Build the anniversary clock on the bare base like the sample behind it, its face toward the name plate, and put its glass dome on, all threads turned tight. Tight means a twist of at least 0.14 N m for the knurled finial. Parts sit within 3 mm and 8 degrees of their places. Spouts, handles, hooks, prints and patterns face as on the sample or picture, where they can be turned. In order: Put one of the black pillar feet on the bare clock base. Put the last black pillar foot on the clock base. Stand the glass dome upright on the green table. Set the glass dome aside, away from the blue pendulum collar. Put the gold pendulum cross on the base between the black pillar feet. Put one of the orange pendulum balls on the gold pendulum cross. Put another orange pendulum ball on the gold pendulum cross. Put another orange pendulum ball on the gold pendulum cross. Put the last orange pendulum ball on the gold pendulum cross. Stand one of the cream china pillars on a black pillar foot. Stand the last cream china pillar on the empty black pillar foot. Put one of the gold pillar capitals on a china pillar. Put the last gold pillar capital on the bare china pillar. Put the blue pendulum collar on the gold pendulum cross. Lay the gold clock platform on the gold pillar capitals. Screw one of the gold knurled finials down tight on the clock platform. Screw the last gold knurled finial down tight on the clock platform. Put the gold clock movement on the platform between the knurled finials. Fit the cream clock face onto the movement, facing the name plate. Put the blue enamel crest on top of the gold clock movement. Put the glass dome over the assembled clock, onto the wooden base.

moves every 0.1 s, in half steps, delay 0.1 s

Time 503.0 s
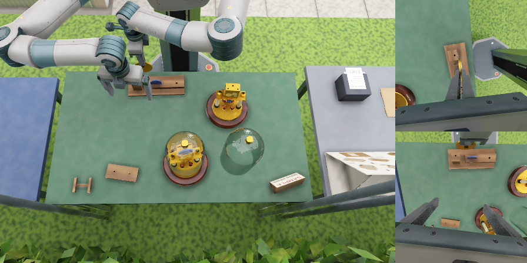C570 R449733369501600501599499488128e368684386 L455755419500600499497501600005e530669385

L627470497500504498500e623470496
L627470487500504498500
L625470479500504498500
L623470470500504498500
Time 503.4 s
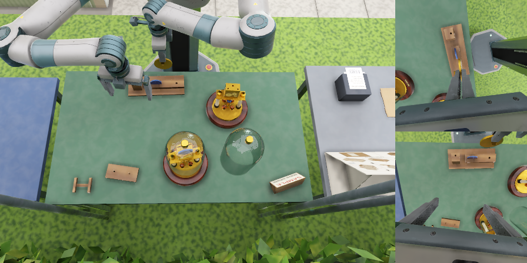C570 R449733369501600501599499488128e368684386 L477749418499600499499501600005e552664384

L621470465500504498500
L620470459500504498500
L619470456
L617470454500504498500
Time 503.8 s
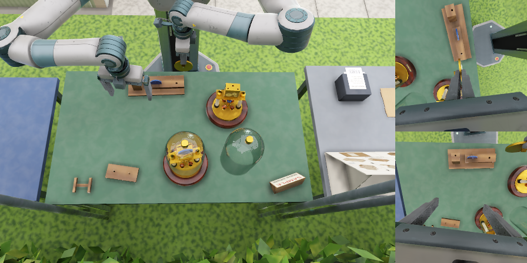C570 R449733369501600501599499488128e368684387 L498744412500600500502500600005e578661388

L613472455
L604474457
L595476460498502500500
L590478463e590498560
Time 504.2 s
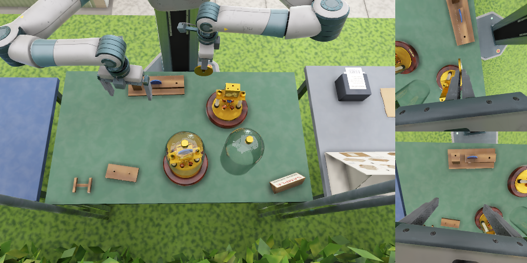C570 R449733369501600501599499488128e368684387 L518739404500600500504500600005e602661398

L586480464498502500500e582502558
L584482464e576500559
L579486467500502500500e563510551
L571492471e554510547
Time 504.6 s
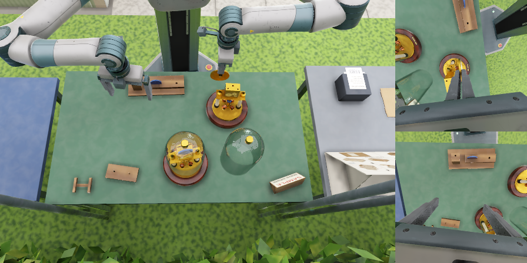C570 R449733369501600501599499488128e368684387 L533736397500600500505500600005e617661409

L555498479
L535504486
L516506494
L506504500
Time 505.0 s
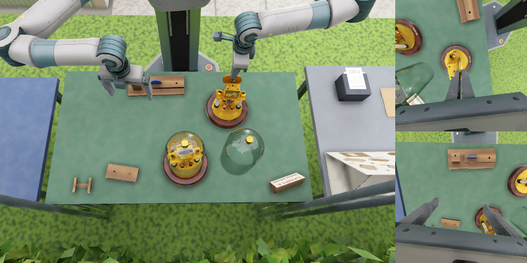C570 R449733369501600501599499488128e368684387 L544735392499600500505500600005e626662416

hold
hold
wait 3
L497498503
L495498503
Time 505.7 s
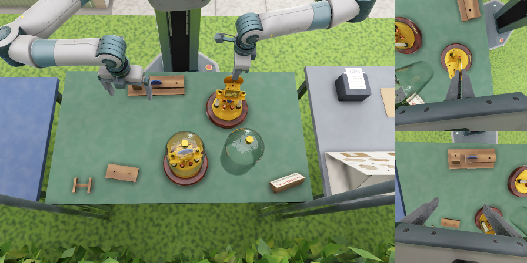C570 R449733369501600501599499488128e368684387 L545736392500600500505500600005e626663417

hold
hold
hold
hold
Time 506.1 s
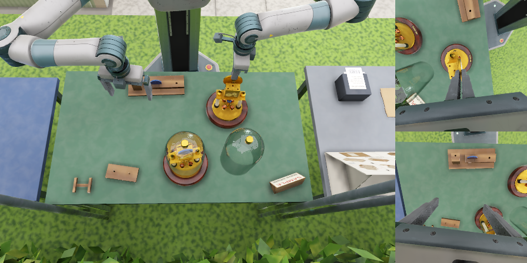C570 R449733369501600501599499488128e368684387 L544736392500600500505500600005e626663416

L501502496
L501508490
L500512492
L499516496
L500514500
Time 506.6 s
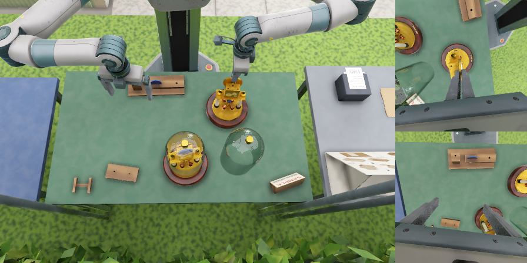C570 R449733369501600501599499488128e368684387 L544738390500600500505500600005e625664416

L501514502
L501514502
L501516502
L500514502
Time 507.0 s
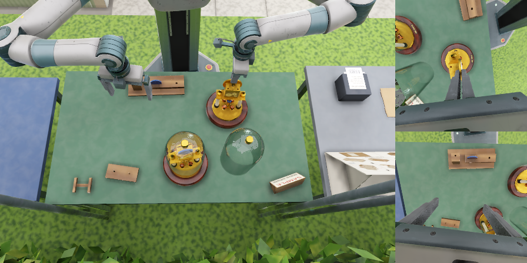C570 R449733369501600501599499488128e368684387 L544741390500600500505500600005e625666415

L500510502
hold
hold
hold
L501500502500500500510
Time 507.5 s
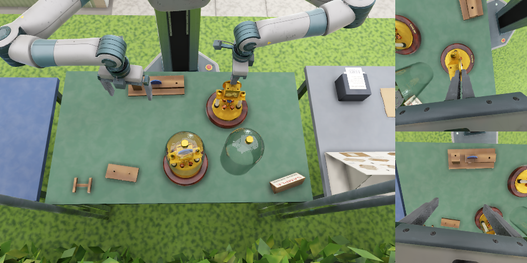C570 R449733369501600501599499488128e368684387 L544742390500600500505500600005e625667415

L501500502500500500509
hold
L500498502
L500490502
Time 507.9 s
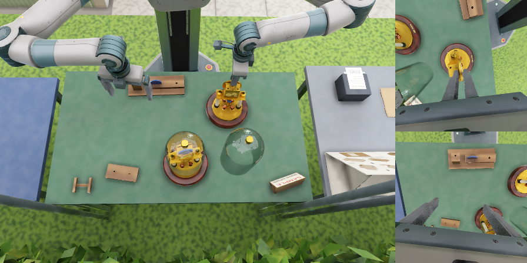C570 R449733369501600501599499488128e368684387 L545743390500600500505500600014e625667415

L500476502
L491456502
L478438505
L455444505
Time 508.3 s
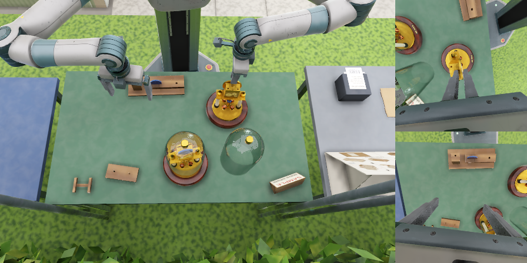C570 R449733369501600501599499488128e368684387 L544738390500600500505500600014e625665415

L433470505500498500500
L413506509500498498512e425490437
L400534510500496500500e411504430
L395550516e402510430
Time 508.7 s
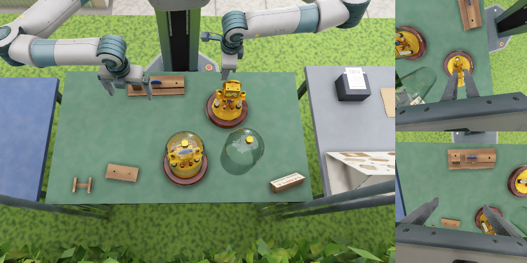C570 R449733369501600501599499488128e368684387 L532734391500600500504500600026e617660409

L391558524500496502500e398526430
L391558532500496500500e391530433
L390558536500496502500e388538438
L391560540500496502500e382538445
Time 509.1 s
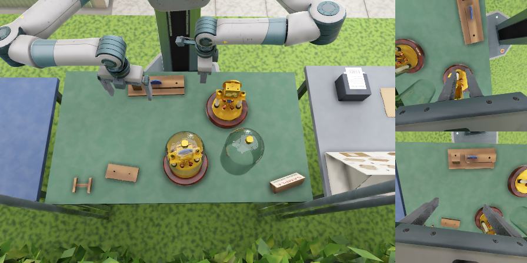C570 R449733369501600501599499488128e368684387 L510745395501600500502500600026e593665393

L390560542500496502500
L392560544500494502500
L393558545
L395560545500496502500
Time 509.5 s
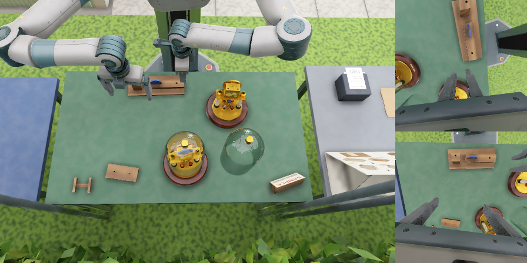C570 R449733369501600501599499488128e368684387 L490756402501600500499500600026e571672385

L395562545500496502500
L397566546
L402570545500496500500
L416570538
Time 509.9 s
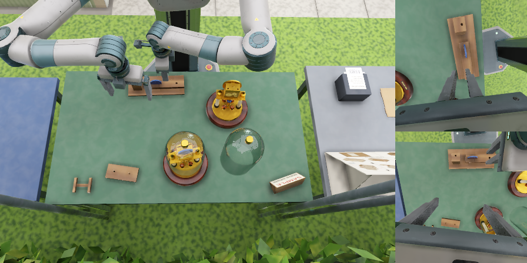C570 R449733369501600501599499488128e368684387 L474767409501600500497500600026e554679383

L437564529
L462552519
L483536510
L495520505
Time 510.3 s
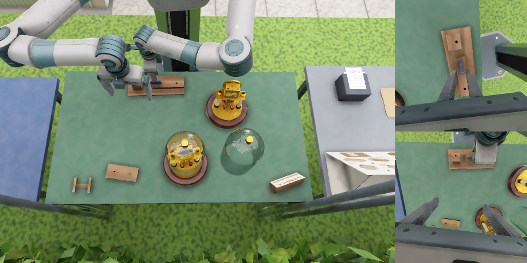C570 R449733369501600501599499488128e368684386 L463778414501600500496500600026e539689383

hold
hold
hold
hold
hold
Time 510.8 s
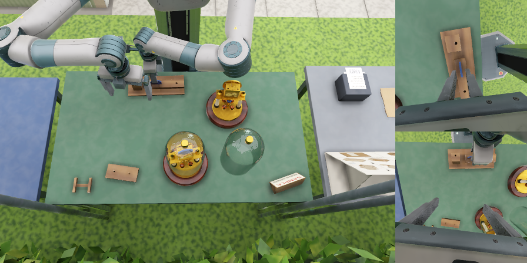C570 R449733369501600501599499488128e368684386 L462780414501600500496500600026e538691383

L504498501
hold
L504498501
hold
hold
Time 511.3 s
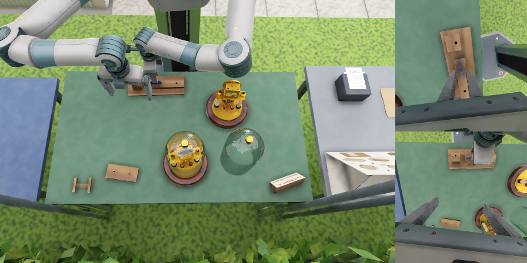C570 R449733369501600501599499488128e368684386 L463780414500600500496500600026e538691383

L503508503
L503520503500498502500
L503534503e500518502
L501540502e500522502
L501534502e495520503
